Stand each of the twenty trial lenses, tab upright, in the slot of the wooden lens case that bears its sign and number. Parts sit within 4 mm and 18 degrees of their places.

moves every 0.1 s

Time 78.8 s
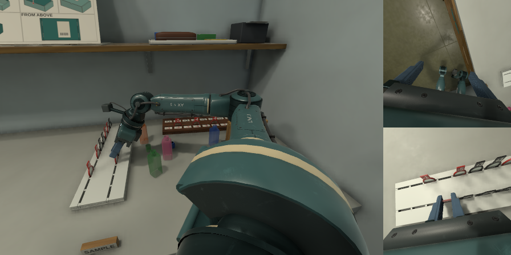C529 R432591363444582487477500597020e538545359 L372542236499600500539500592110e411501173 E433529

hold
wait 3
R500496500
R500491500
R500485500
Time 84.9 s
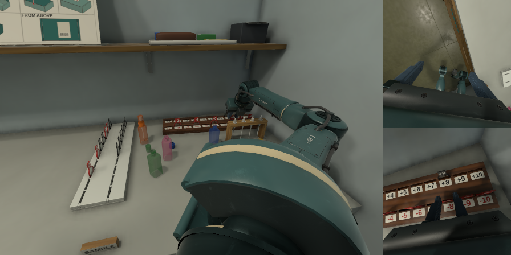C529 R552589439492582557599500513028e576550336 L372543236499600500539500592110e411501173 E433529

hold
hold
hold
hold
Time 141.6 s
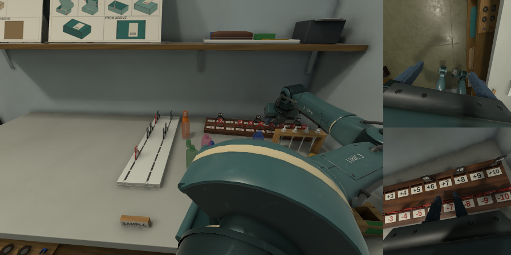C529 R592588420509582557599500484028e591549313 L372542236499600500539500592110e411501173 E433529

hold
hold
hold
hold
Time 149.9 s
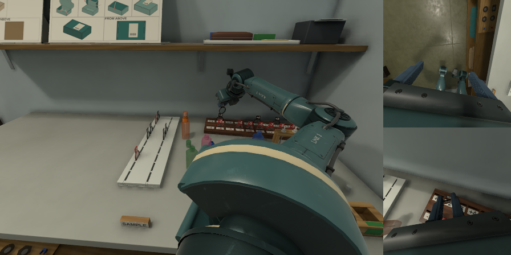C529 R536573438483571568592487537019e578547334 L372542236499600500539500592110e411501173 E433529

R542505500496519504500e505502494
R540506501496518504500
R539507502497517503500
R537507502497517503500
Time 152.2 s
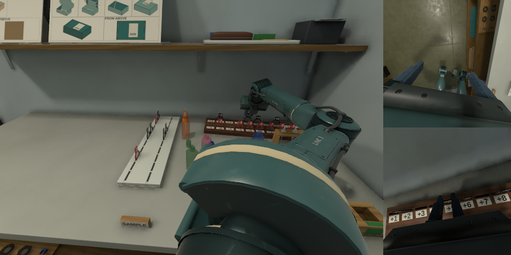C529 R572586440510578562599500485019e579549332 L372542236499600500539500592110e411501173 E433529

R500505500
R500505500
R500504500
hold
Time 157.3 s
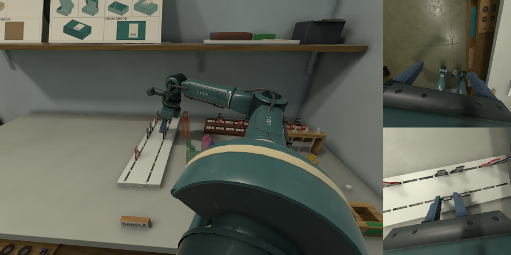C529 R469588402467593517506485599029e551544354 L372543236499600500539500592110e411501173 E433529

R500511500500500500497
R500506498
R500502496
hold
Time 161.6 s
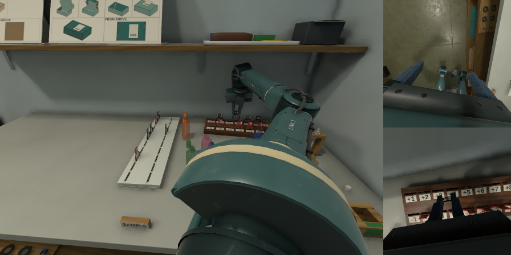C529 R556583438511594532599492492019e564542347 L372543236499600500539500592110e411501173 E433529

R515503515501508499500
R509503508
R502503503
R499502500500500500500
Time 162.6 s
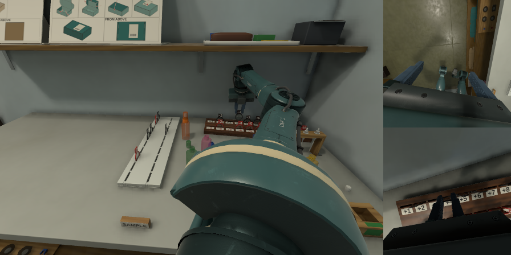C529 R560585442513594532598491485019e559542350 L372543236499600500539500592110e411501173 E433529

R500505499
R500505500
R500506500
R500506500
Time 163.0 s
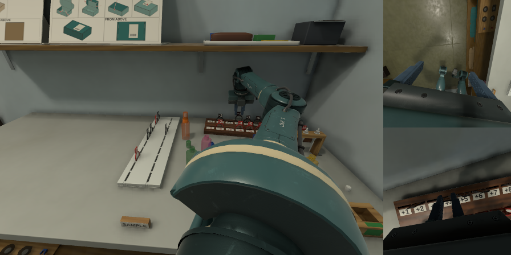C529 R560587442513594532598491485019e560542349 L372543236499600500539500592110e411501173 E433529

R500506500
R500506500
R500506500
R500505500
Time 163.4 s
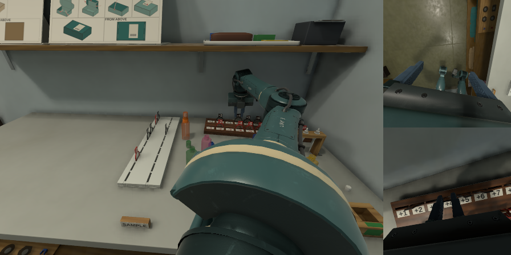C529 R560589442514594532598491485019e560543349 L372543236499600500539500592110e411501173 E433529

hold
hold
hold
R500500500500500500509
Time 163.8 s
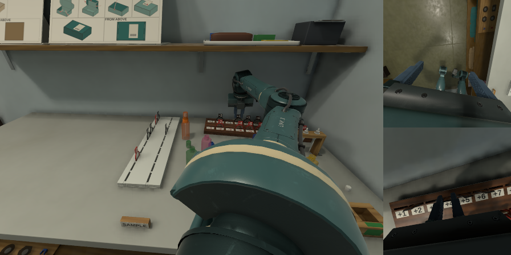C529 R560590442513594532598491485019e560543349 L372543236499600500539500592110e411501173 E433529

hold
hold
hold
hold
hold
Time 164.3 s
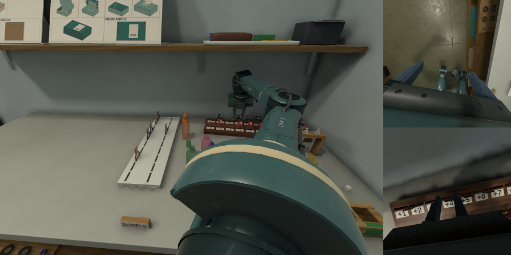C529 R560590442513594532598491485028e560543349 L372543236499600500539500592110e411501173 E433529

R500489500500500500504
R499479499500500500507
R493480496501496500500
R486487495503492501500e512502493
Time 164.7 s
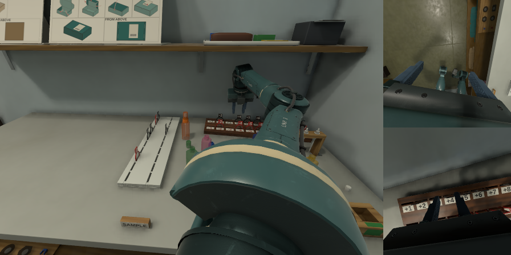C529 R559584441513594532599491487035e561542349 L372543236499600500539500592110e411501173 E433529

R480495496504488501500
R474499497505485501500
R468501499505482502500
R465500500505482502500
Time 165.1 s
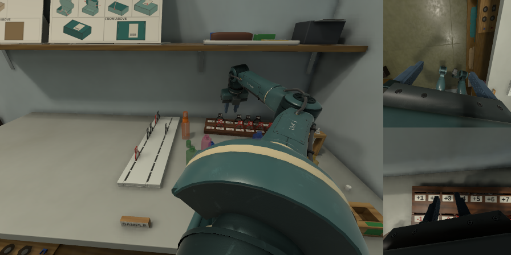C529 R548582440503591540600493507035e566542345 L372543236499600500539500592110e411501173 E433529

R462499503506481502500
R459498503506481502500
R457497503505481502500
R455496504505481502500e492505506
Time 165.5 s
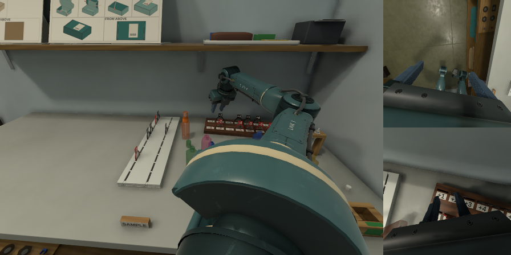C529 R529581441487587547593494537035e565543346 L372543236499600500539500592110e411501173 E433529

R454496504506481502500e491506507
R453496503506482502500
R452495501506482502500
R452495500506481502500
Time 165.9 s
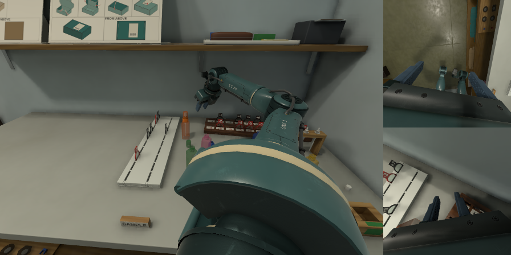C529 R509580441472583548580492560035e561544349 L372542236499600500539500592110e411501173 E433529

R453495500506481502500
R453496500505481502500
R454497500505482502500
R454498499506482502500
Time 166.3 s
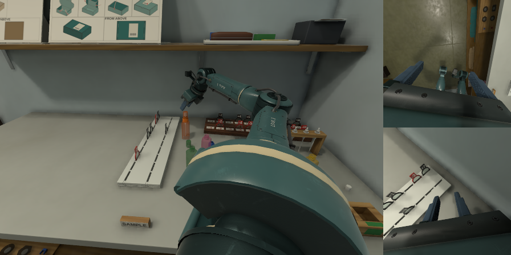C529 R489578441457578545561489579035e554544353 L372542236499600500539500592110e411501173 E433529

R456499498506481502500
R458500497506481502500
R460500497506482502500
R462501497506482502500
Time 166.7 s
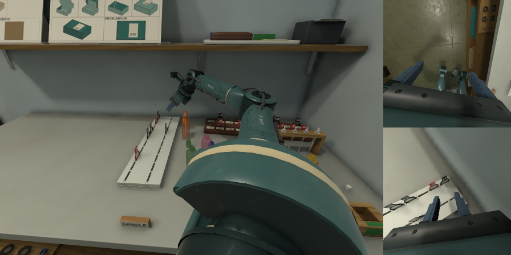C529 R473578440445574538541484590035e545544356 L372542236499600500539500592110e411501173 E433529

R464502496506482501500
R468503496506482501500
R472503496505484502500
R476505497504486502500
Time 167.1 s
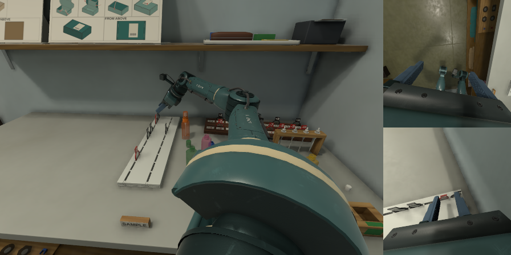C529 R458580438434570527515477596035e536545359 L372542236499600500539500592110e411501173 E433529

R481506498503490501500
R485505498502493501500
R492504499501496500500
R497504500501498500500
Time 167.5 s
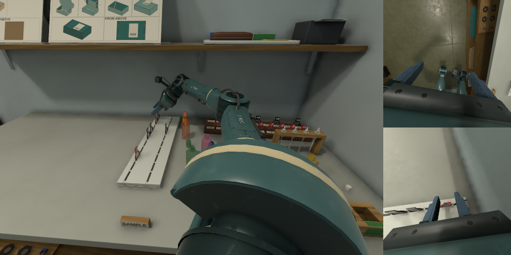C529 R453582437431568523507475596035e530546360 L372542236499600500539500592110e411501173 E433529

hold
hold
hold
R501500500
R501502500
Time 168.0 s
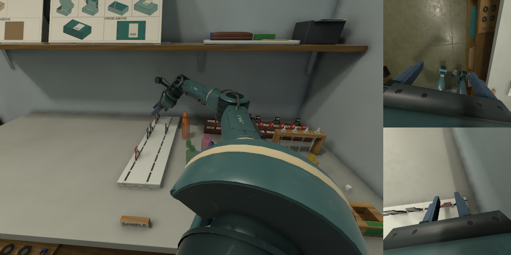C529 R453583437430568523506474596035e530546360 L372542236499600500539500592110e411501173 E433529

R501510500
R501518500500501500496
R501518501
R500512500500500500493
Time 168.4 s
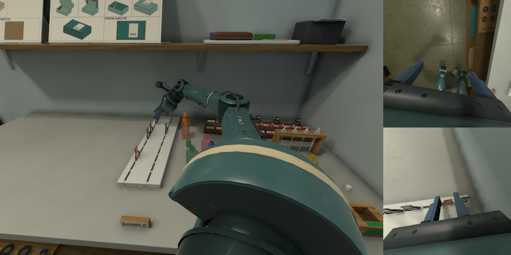C529 R453588437431568523507474596031e530548360 L372542236499600500539500592110e411501173 E433529

R499506496
R499502493
R500500494
hold
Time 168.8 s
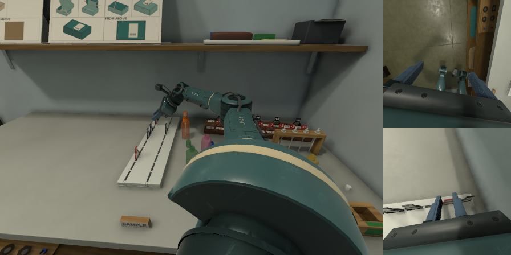C529 R453590436431568523507474596026e532548360 L372542236499600500539500592110e411501173 E433529

hold
R500500500500500500490
hold
hold
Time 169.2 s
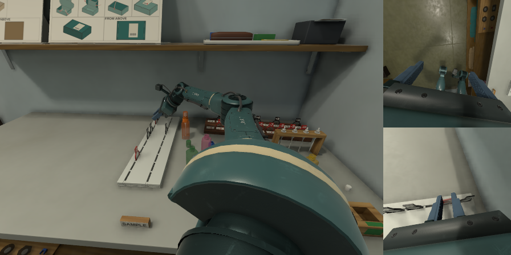C529 R453590435431568523507474596020e533548360 L372542236499600500539500592110e411501173 E433529

hold
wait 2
R500496500
R500492501
R500485501
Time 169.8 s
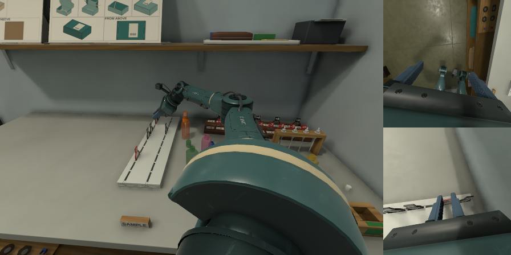C529 R453588436431568523507474596019e533547360 L372542236499600500539500592110e411501173 E433529

R501480500
R506479499499503500500
R513480500499507501500
R519482501499510501500
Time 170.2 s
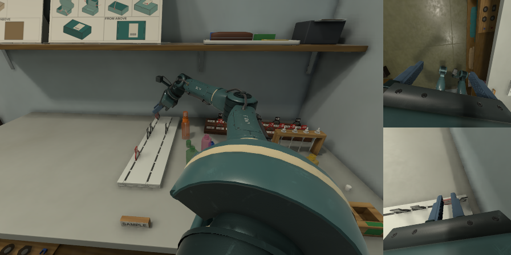C529 R455581436431568525510475596019e536546359 L372542236499600500539500592110e411501173 E433529

R525484501498513502500
R529486500498515502500
R533488501498516503500
R537490501498517503500e531500487
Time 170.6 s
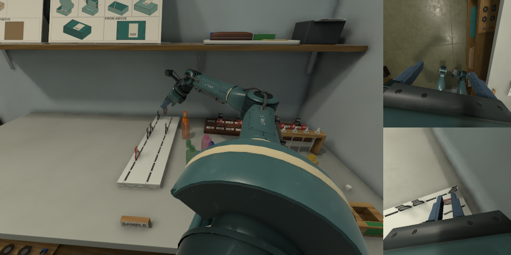C529 R466574436436567537529477593019e548544355 L372542236499600500539500592110e411501173 E433529

R540492501498518502500e531501486
R542494500498519502500e531501484
R544495499497519503500e530499483
R546497499497519503500e528500482
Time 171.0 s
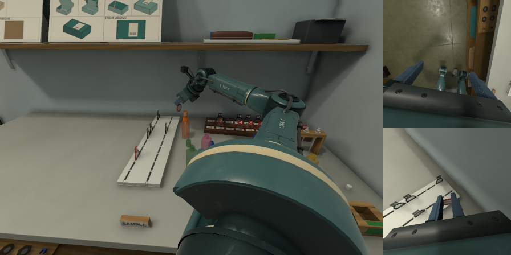C529 R485570436446566553556482580019e561544348 L372542236499600500539500592110e411501173 E433529

R547499498497519503500
R548500497497520503500
R549499496498520503500
R549499495498519502500e522498479
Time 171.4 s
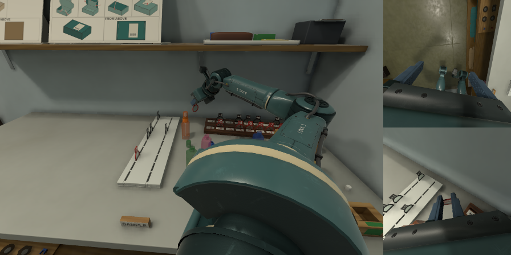C529 R506569435460566564578487562019e572543340 L372543236499600500539500592110e411501173 E433529

R548499495497519502500e519499480
R546499495497519503500e516498482
R544500494498520503500e515496482
R541502493498519502500e512498485
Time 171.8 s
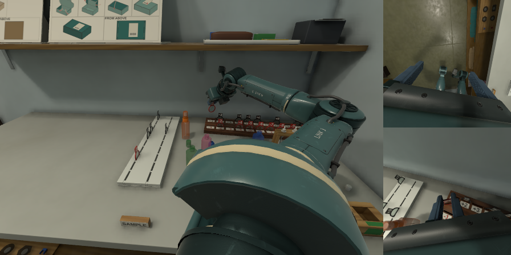C529 R525569433477566571592492538019e580542332 L372542236499600500539500592110e411501173 E433529

R539504493497519502500
R535505493498519503500
R530506492498518503500
R524510492498516502500
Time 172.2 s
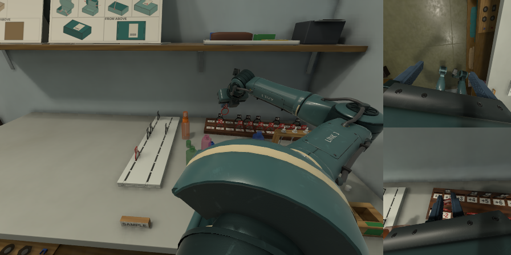C529 R539570431492568573599496515019e584541326 L372543236499600500539500592110e411501173 E433529

R520513492498515502500
R513517493498514502500
R508519494498513502500
R501520495498510501500e499505502
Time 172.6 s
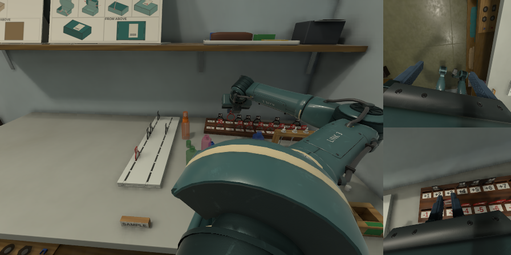C529 R547577427507570571600499491019e585541325 L372543236499600500539500592110e411501173 E433529

R499518496499507501500
R498513498500504501500
R499507499
hold
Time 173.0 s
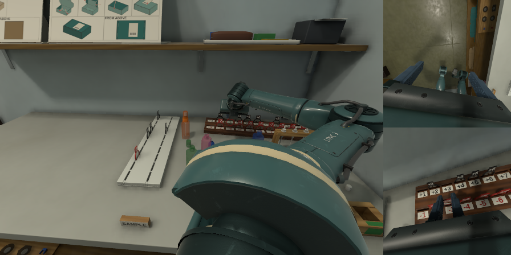C529 R546582426511570570599500484019e584542326 L372542236499600500539500592110e411501173 E433529

hold
hold
R500501500
R500503500
R500505500
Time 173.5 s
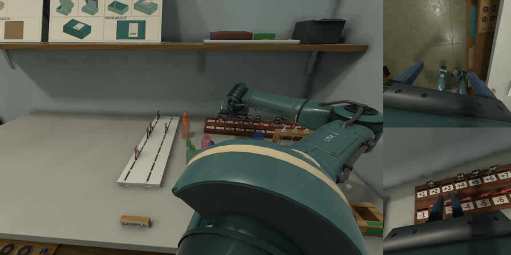C529 R546583426511570570599500484019e584542326 L372542236499600500539500592110e411501173 E433529

R500505500
R500505500
R500506499
R500506499
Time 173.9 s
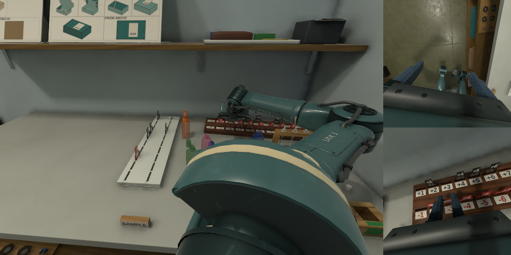C529 R546586426511570570599500484019e584542326 L372542236499600500539500592110e411501173 E433529

R500506500
R500505500
R500505500
R500504500
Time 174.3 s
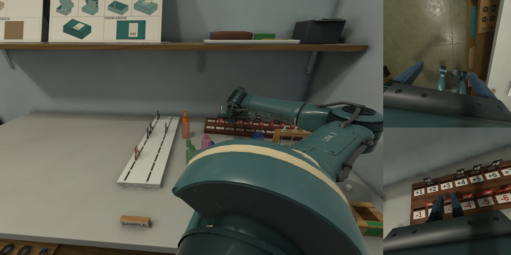C529 R546588426511570570599500484019e584543326 L372542236499600500539500592110e411501173 E433529

hold
hold
R500502500499500500510
R500502500499500500509
hold
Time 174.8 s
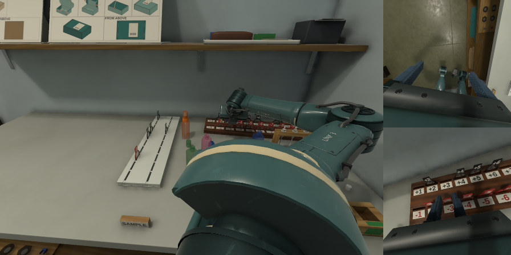C529 R546588426511571570599500484028e584543326 L372542236499600500539500592110e411501173 E433529

hold
R500499500
hold
hold
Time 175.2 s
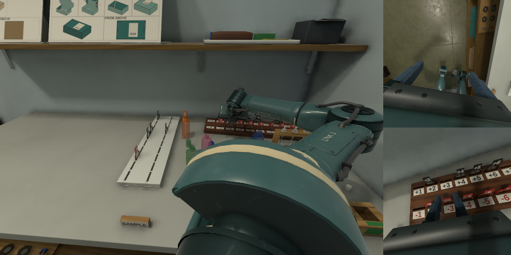C529 R546588426511571570599500484028e584543326 L372542236499600500539500592110e411501173 E433529

hold
hold
hold
hold
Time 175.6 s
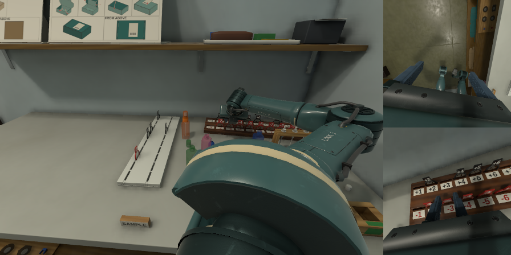C529 R546588426511571570599500484028e584543326 L372542236499600500539500592110e411501173 E433529

hold
hold
hold
hold
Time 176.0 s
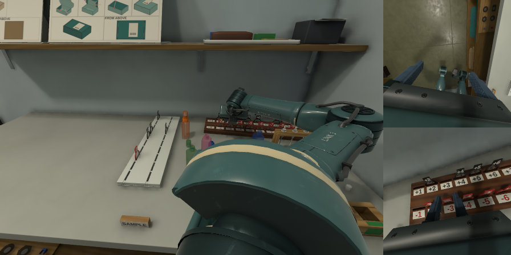C529 R546588426511571570599500484028e584543326 L372542236499600500539500592110e411501173 E433529

hold
hold
hold
R500489500500500500504
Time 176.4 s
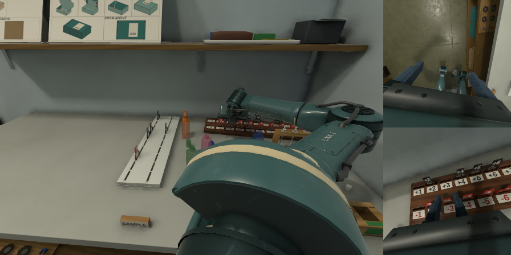C529 R546588426511571570599500484028e584543326 L372542236499600500539500592110e411501173 E433529

R499478500501499499509
R493474502501495498500
R486476504501491497500e498498503
R479479506502487497500e496500506
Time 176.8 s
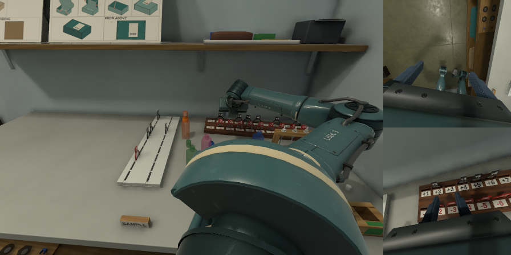C529 R544579427508570571600498491037e584541326 L372542236499600500539500592110e411501173 E433529

R474481508503484496500e496499506
R469484509503482495500e493499510
R466486509502481494500
R463489510502481495500
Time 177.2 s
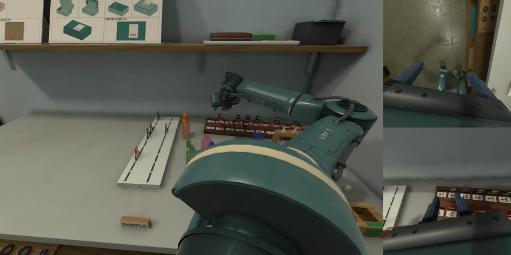C529 R531573430494567574598491516037e581541330 L372543236499600500539500592110e411501173 E433529

R460491511503481495500
R458493511503481495500
R458495511503482495500
R457497511503482495500e480505521
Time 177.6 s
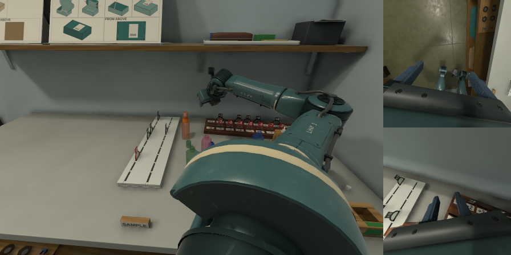C529 R516570434481566573591484539037e574540338 L372543236499600500539500592110e411501173 E433529

R456498512503481495500
R456499512503481495500
R457502511503481494500
R457503511503481494500
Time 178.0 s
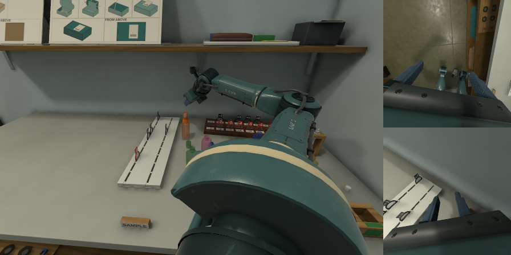C529 R495570439465565567573474563037e564542346 L372543236499600500539500592110e411501173 E433529

R457504511503482495500
R458505511503482495500
R460507510503481495500
R462508509503481495500
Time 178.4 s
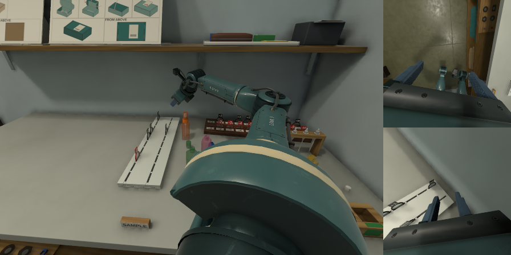C529 R477573444453566558551467579037e551544354 L372543236499600500539500592110e411501173 E433529

R464509509503481494500
R466509508503481494500
R469510507503482495500
R474510507503483495500
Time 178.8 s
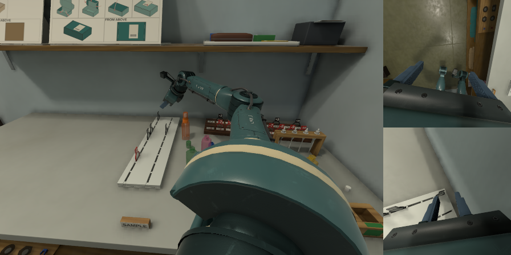C529 R463577447444568546526461588037e536545359 L372543236499600500539500592110e411501173 E433529

R477510506502485495500
R481509504502488497500
R486508503502492498500
R494506503501496499500
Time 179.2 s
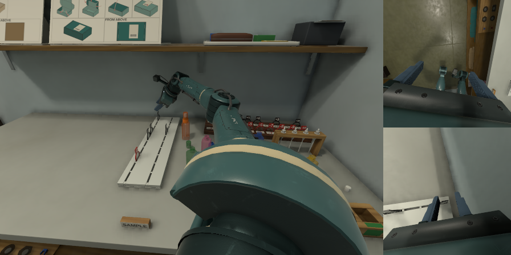C529 R455581448439570538507458590037e522547361 L372543236499600500539500592110e411501173 E433529

R498503502
hold
hold
hold
